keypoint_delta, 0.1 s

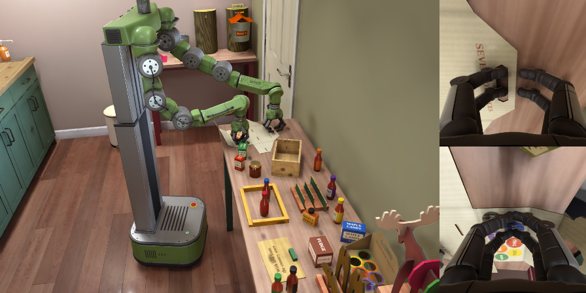R 65 1039 1753, -3 99 16, -96 1 -26, 0, tips 18 -5 145, 18 5 145, -18 5 147, -18 -5 147. L 271 1061 1893, 1 100 0, 97 -1 26, 15, tips 18 16 130, 18 -15 130, -18 -15 131, -18 16 131. Base. Camera 1879, -2 52 85, 100 4 0

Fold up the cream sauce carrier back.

R499507499496501501496500501t500515492i500476487m500475486r500525486 L501501500490500497508499502t500495500i500505500m500505500r500495500 B500500500
